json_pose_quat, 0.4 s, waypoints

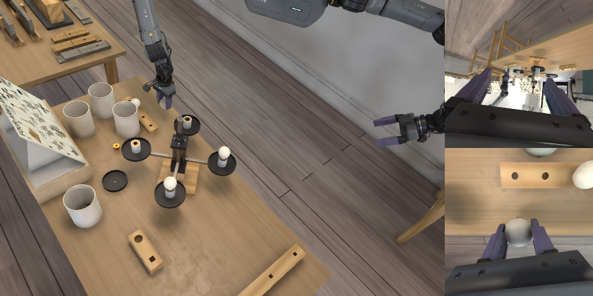R 318 -372 117, 0 0 -100, -33 -94 0, 43. L 312 499 350, 7 -78 -62, 100 9 0, 94. Base. Camera 1275 128 1145, -62 -13 -77, -34 93 12
{"right": {"position": [0.318, -0.372, 0.117], "rotation": [0.001, 0.986, -0.168, 0.003], "gripper": 0.043}, "left": {"position": [0.312, 0.499, 0.350], "rotation": [0.321, 0.608, 0.664, -0.294], "gripper": 0.094}, "base": [0.000, 0.000, 0.000]}

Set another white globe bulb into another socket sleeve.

{"right": {"position": [0.345, -0.334, 0.165], "rotation": [0.000, 0.984, 0.179, -0.002], "gripper": 0.033}, "left": {"position": [0.312, 0.499, 0.349], "rotation": [0.320, 0.609, 0.663, -0.295]}}
